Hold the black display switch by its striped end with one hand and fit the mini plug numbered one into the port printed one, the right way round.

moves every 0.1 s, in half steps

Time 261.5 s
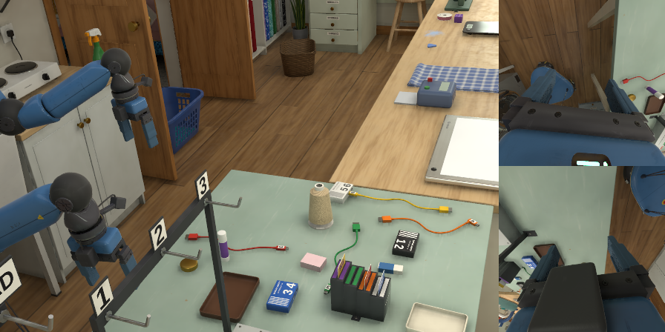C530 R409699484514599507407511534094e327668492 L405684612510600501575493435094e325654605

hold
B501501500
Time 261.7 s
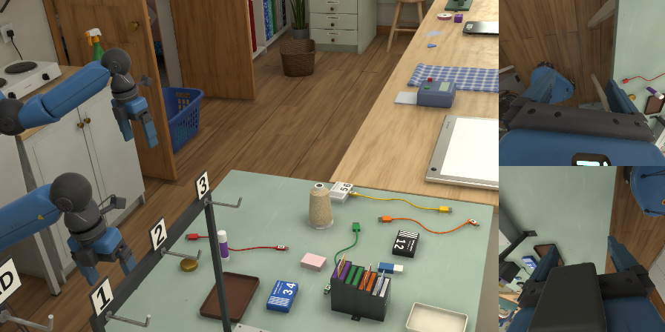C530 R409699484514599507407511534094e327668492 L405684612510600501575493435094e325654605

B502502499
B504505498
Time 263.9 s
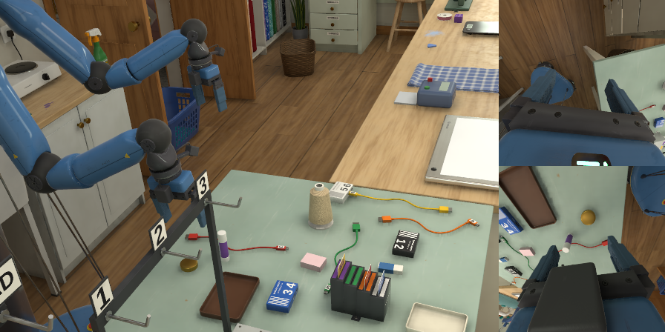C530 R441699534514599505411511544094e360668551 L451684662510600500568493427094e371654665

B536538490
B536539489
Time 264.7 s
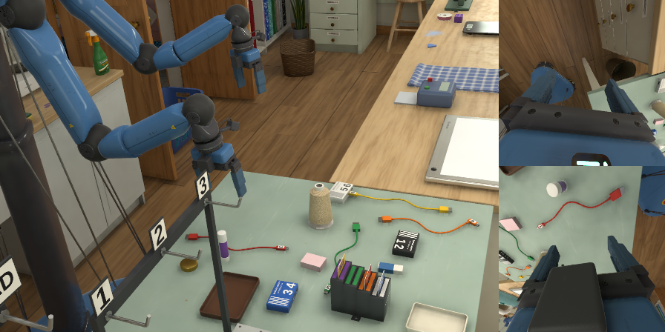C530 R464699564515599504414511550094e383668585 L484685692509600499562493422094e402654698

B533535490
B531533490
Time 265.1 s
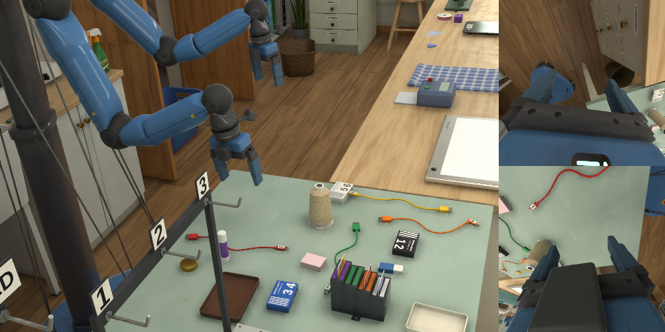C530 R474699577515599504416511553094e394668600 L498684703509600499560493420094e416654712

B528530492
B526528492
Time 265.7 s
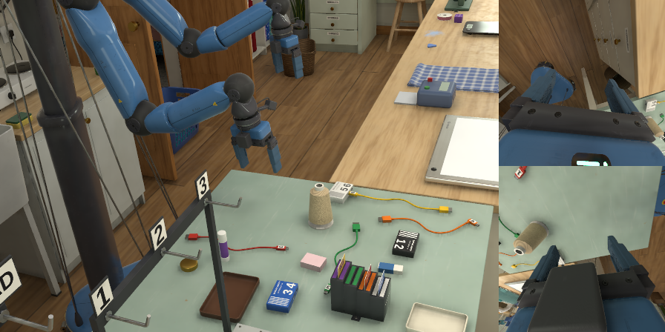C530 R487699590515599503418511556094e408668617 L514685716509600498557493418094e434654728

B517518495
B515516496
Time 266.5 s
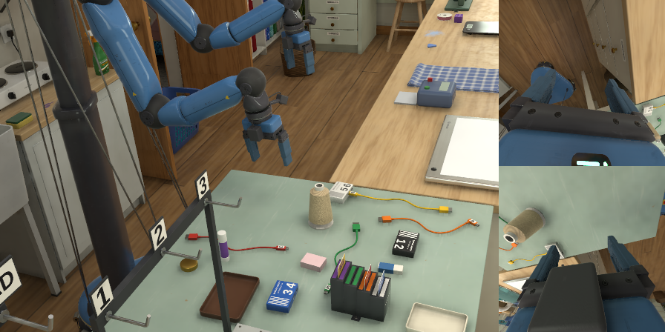C530 R493699597515599503419511557094e416668626 L523685722509600498556493417094e444654737

hold
hold
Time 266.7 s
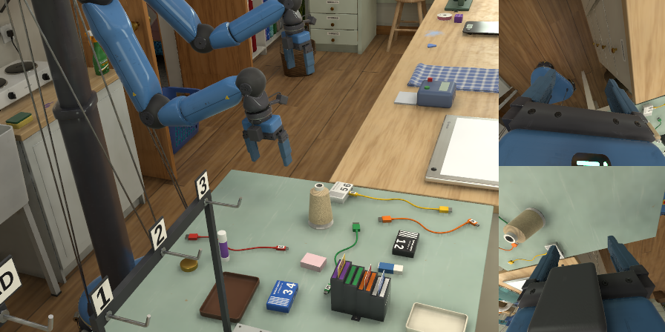C530 R493699597515599503419511557094e416668627 L523684722509600498556493417094e444654737

B501501498
B502504493
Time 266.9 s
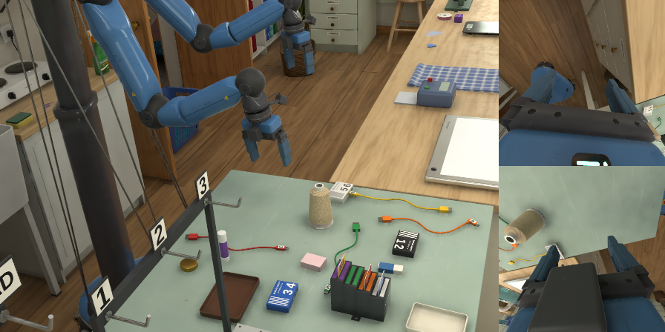C530 R493699596515599503419511558094e416668627 L523684722509600498555493417094e444654737

B505507486
B508511478
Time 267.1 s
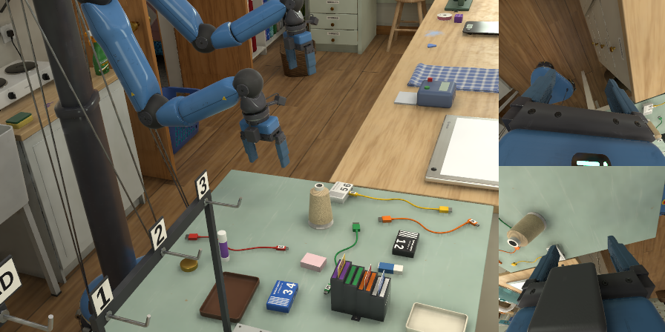C530 R491699595515599502421511560094e416668627 L525684719510600498553493415094e446654737

B511515471
B513518463
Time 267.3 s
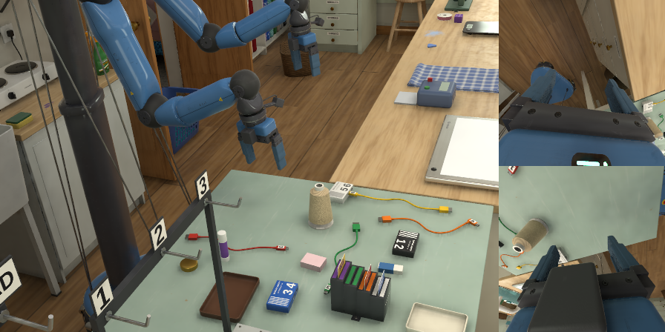C530 R489699593515599502424511564094e415668628 L529684715509600498549493413094e450654736

B515521456
B518524450
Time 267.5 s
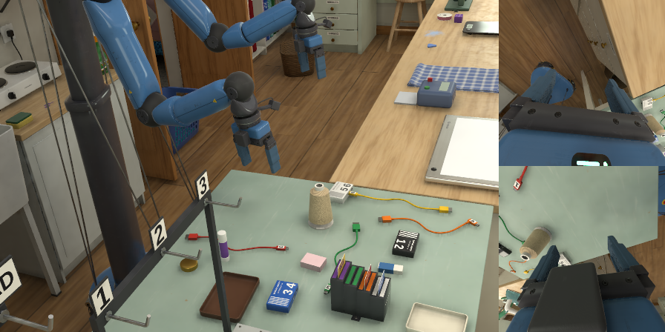C530 R485699589515599501429511569094e414668630 L534684709509600497542493410094e456654735

B520527445
B522529439
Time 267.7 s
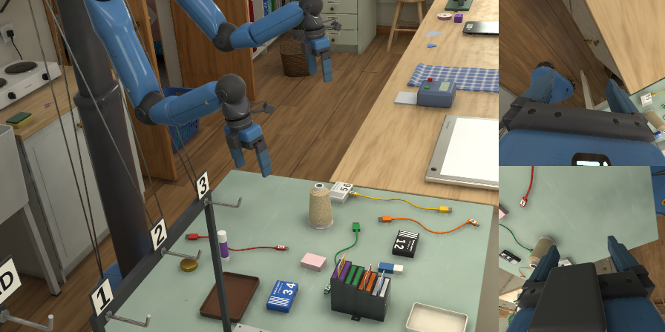C530 R481699587515599500433511574094e413668632 L538684702509600496536493407094e464654734

B524531434
B526533430
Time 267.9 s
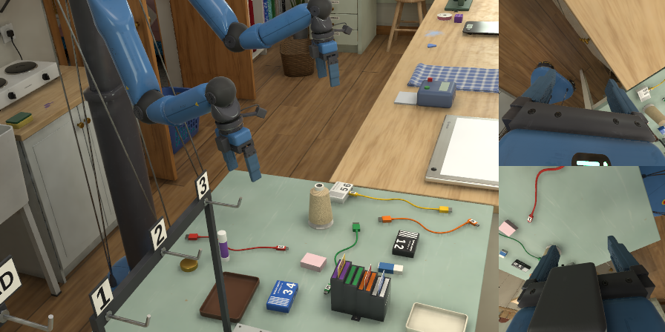C530 R473699582515599497443511582094e412668635 L544684689508600495524493403094e473654731

B528535426
B529537424
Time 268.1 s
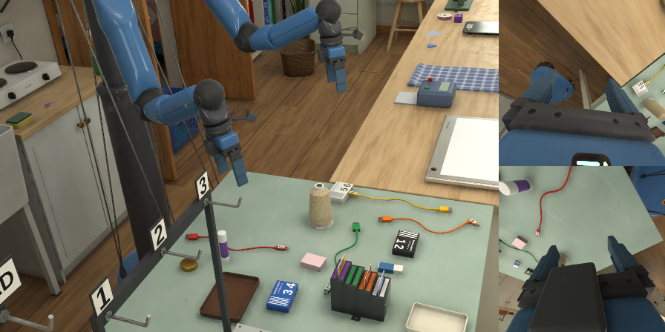C530 R466699578515599496453511588094e411668638 L549684677508600494512493401094e483654727

B529538421
B530538420
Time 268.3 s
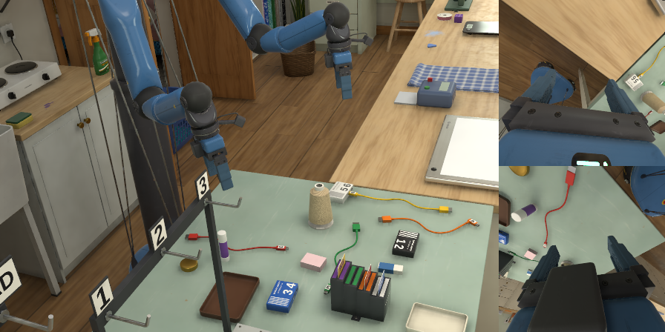C530 R458699576514599494465511593094e410668642 L552684663507600493500493400094e492654721

B531538419
B530538419
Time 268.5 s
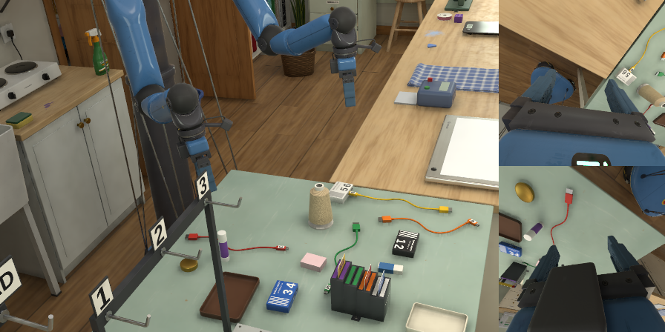C530 R449699574513599492476511597094e410668646 L554684649506600492487493401094e502654714

B530538419
B530537420
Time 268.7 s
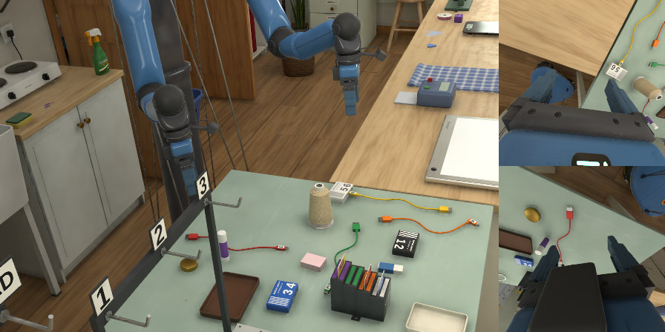C530 R440699574512599491489511599094e411668650 L553684635505600492475493403094e510654705

B529536423
B527535426
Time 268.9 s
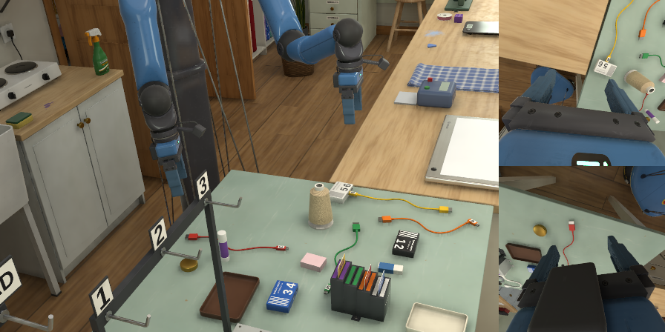C530 R432699574511599489501511599094e411668653 L551684621504600491464493407094e517654696

B526534429
B524532434
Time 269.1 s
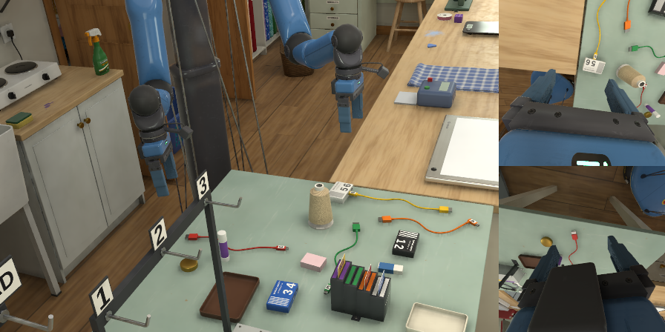C530 R424699575510599488511511599094e413668657 L548684609503600491454493412094e522654688

B523530438
B520527444
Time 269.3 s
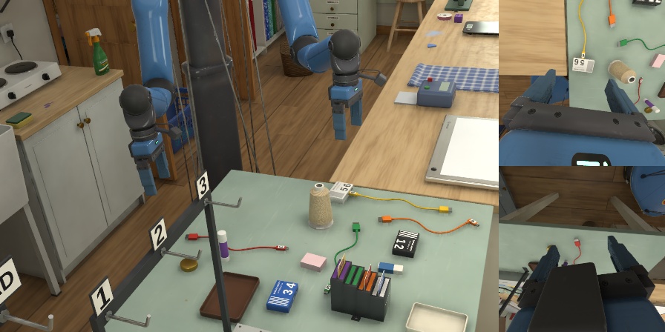C530 R418699577508599487521511597094e414668659 L545684599502600491446493416094e526654680

B518524449
B516521456
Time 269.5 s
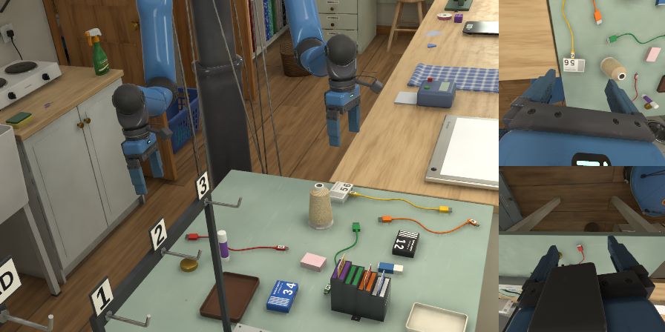C530 R413699579507599487528511595094e415668661 L541685591501600491440493421094e528654673

B514518462
B511515469
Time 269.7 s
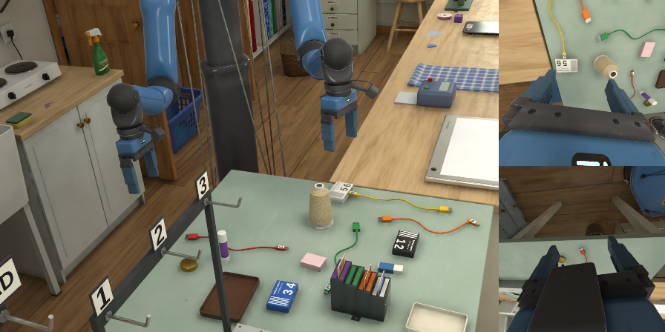C530 R409699581507599486533511594094e416668663 L537685586501600491435493424094e530654667

B508512477
B505508485
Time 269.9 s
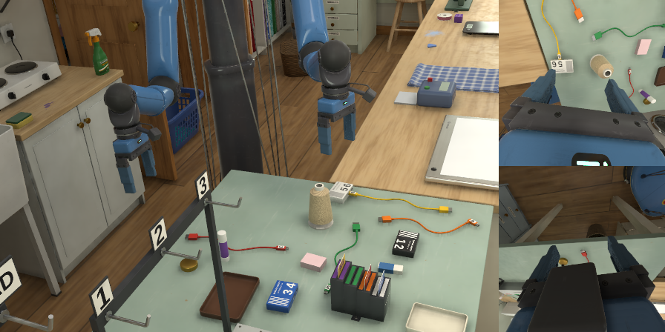C530 R407699582506599486536511593094e417668664 L536685583501600491433493426094e531654664

B502504492
hold
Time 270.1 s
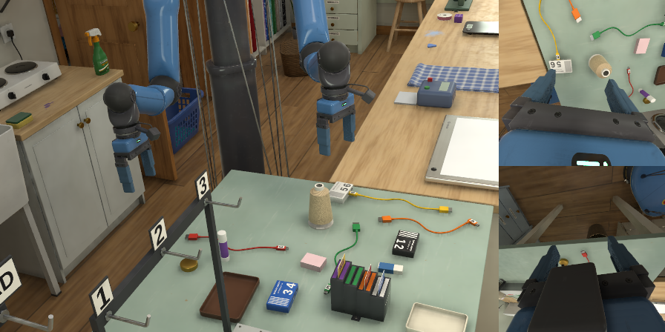C530 R406699582506599486537511592094e417668664 L535685582500600491432493427094e531654662

hold
hold
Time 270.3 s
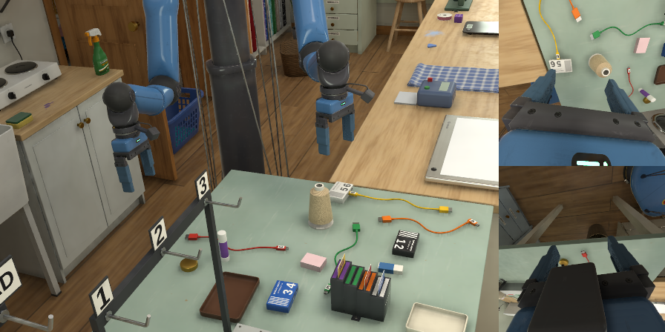C530 R406699582506599486537511592094e417668664 L535684582501600490432493427094e531654663

hold
hold
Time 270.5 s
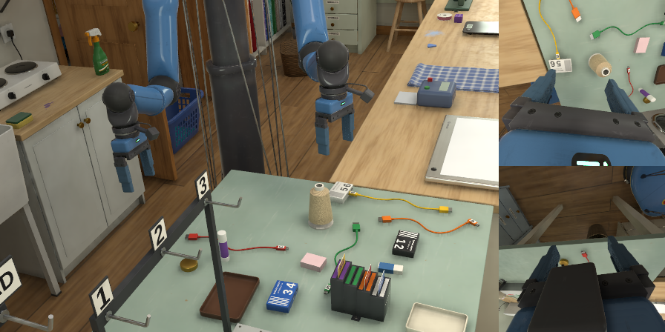C530 R406699582506599486537511592094e417668664 L535684582501600490432493427094e531654663

R511496494499486501497 L504498496499486504500
R524490490494470503500 L507496493496472507500
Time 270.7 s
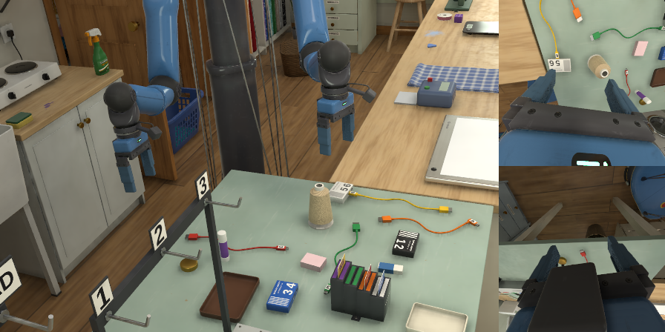C530 R408698581507599486530512595094e417668664 L535684582499599490438491422094e531654662

R538486482491452506500 L511494489494454511500
R551482475489434508485 L513494485493436515500
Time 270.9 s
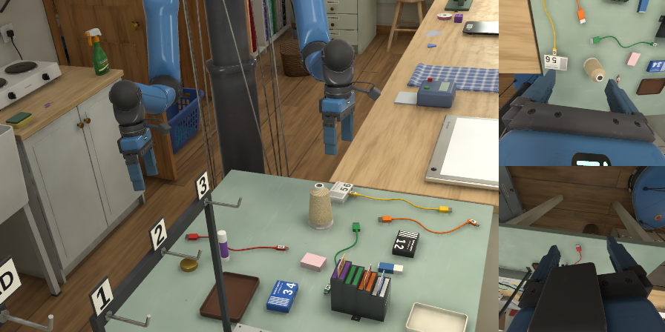C530 R413697579507598483509516598084e418668663 L537684580497599487456487411094e532654662

R561478471484422510500 L517492480491424520500
R565476469484416510492 L519490479490418521496
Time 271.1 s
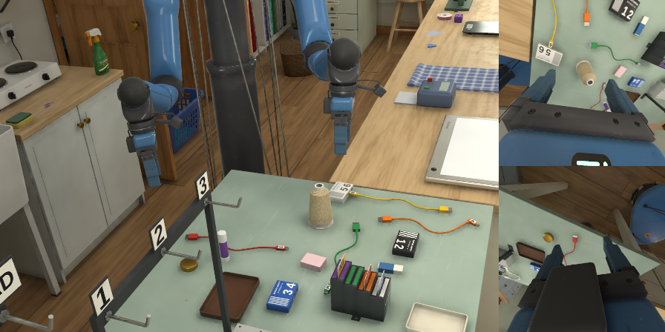C530 R420694576509598480477522595072e420668662 L539683578494598482486481403094e534654662

R570476468484414513500 L520490478493416524500
R571476467483412514493 L520490478494416528495
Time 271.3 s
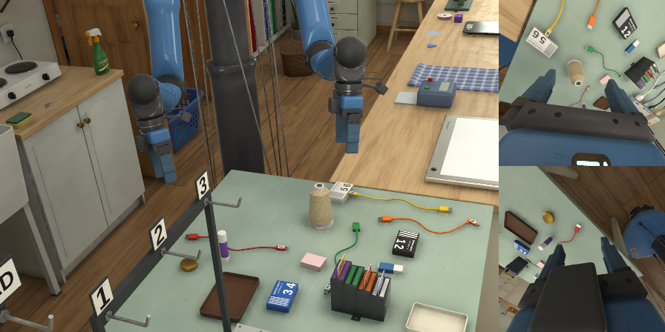C530 R426692573511597478453525585070e422667659 L540682576492597478511479403094e535654663

R570476468483412514500 L520490478496416530500
R570474468483414514492 L519490479496416530500
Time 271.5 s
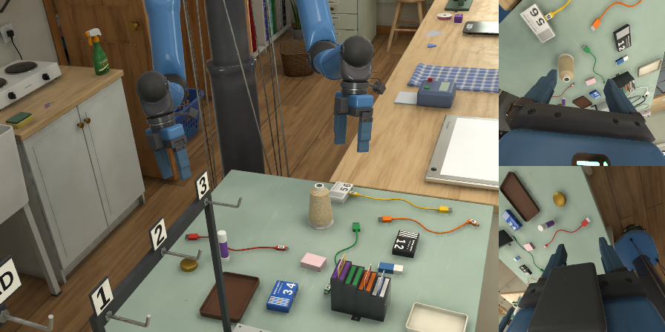C530 R435689568514596475421526556057e424666657 L543681573488595472551482416089e537654663

R570474468483414514500 L517490478498416533500
R571474467483414514492 L519490479498418535500
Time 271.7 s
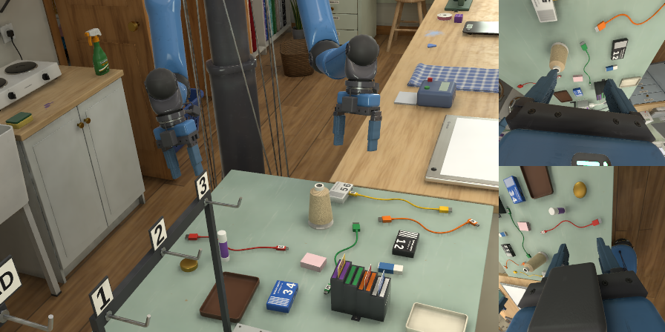C530 R443686565517595474406523525049e426664653 L545680570486593467577489438089e539653663

R572474468481414515500 L520490478500420537500
R572474468480414514493 L520490478501420538497
